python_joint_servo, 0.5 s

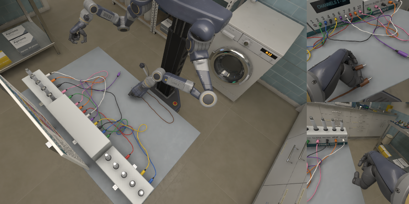R joints 87 38 -52 114 44 -88 34, 441 -400 131, 24 35 -91, 82 -58 0, 10, tips 17 29 107, 17 65 108, 7 44 74, -10 41 66, -21 39 60. L joints 56 58 -115 120 22 -58 90, 381 40 3, -9 -42 -90, -100 2 9, 12, tips 17 -27 107, 17 -66 108, 7 -43 74, -10 -40 66, -22 -39 59. Torso joints 577. Base. Camera 804 471 982, -41 -26 -88, -68 73 10
right.servo_j([1.510, 0.666, -0.914, 1.981, 0.776, -1.534, 0.586])
right.gripper.move(0.010)
right.move_thumb(0.017, 0.029, 0.107)
right.move_index(0.017, 0.065, 0.108)
right.move_middle(0.007, 0.044, 0.074)
right.move_ring(-0.010, 0.041, 0.066)
right.move_little(-0.021, 0.039, 0.060)
left.servo_j([0.969, 1.020, -2.015, 2.096, 0.389, -1.013, 1.572])
left.gripper.move(0.012)
left.move_thumb(0.017, -0.027, 0.107)
left.move_index(0.017, -0.066, 0.108)
left.move_middle(0.007, -0.043, 0.074)
left.move_ring(-0.010, -0.040, 0.066)
left.move_little(-0.022, -0.039, 0.059)
torso.move(0.577)
base.move(0.000, 0.000, 0.000)

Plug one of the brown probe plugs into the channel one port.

right.servo_j([1.509, 0.666, -0.914, 1.980, 0.776, -1.533, 0.586])
right.move_thumb(0.017, 0.029, 0.106)
right.move_index(0.018, 0.065, 0.108)
right.move_ring(-0.010, 0.041, 0.065)
left.servo_j([0.974, 1.006, -2.031, 2.081, 0.368, -1.001, 1.573])
left.gripper.move(0.013)
left.move_index(0.017, -0.067, 0.108)
left.move_little(-0.021, -0.039, 0.059)
